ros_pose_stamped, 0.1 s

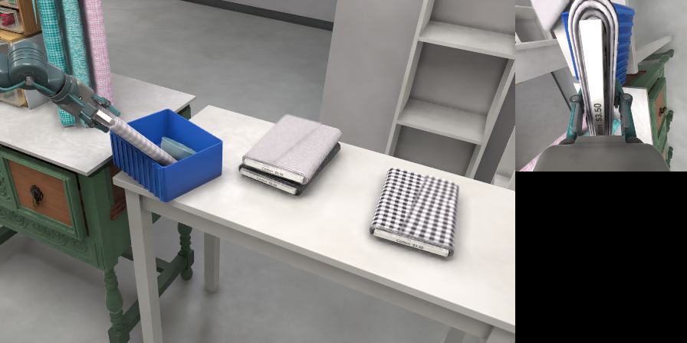R 596 -489 218, 63 -21 -74, -70 24 -67, 34. Base. Camera -162 -1213 776, 76 33 -57, 43 -90 6
pose: {position: {x: 0.5961, y: -0.4890, z: 0.2181}, orientation: {x: -0.543, y: 0.760, z: -0.290, w: 0.209}}
gripper: {position: 0.0343}
base: {forward: 0.0000, left: 0.0000, turn_left: 0.000}

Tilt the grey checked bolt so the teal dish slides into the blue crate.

pose: {position: {x: 0.5739, y: -0.4817, z: 0.2491}, orientation: {x: -0.539, y: 0.754, z: -0.304, w: 0.218}}
gripper: {position: 0.0000}
base: {forward: 0.0000, left: -0.0002, turn_left: 0.000}
